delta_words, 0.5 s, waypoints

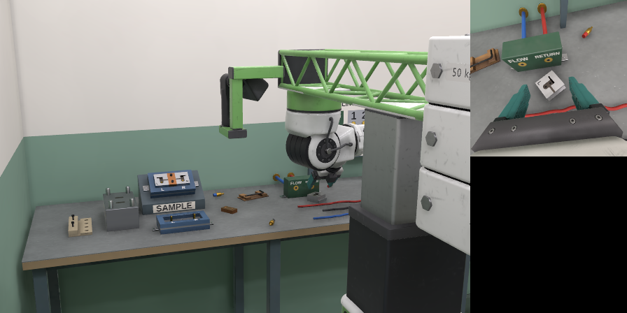R 329 557 1956, -21 73 65, 95 0 31, 78. Base. Camera 1455, 0 22 98, 100 1 0

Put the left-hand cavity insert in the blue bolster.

R down 7 away 14 ccw 27 B500500500
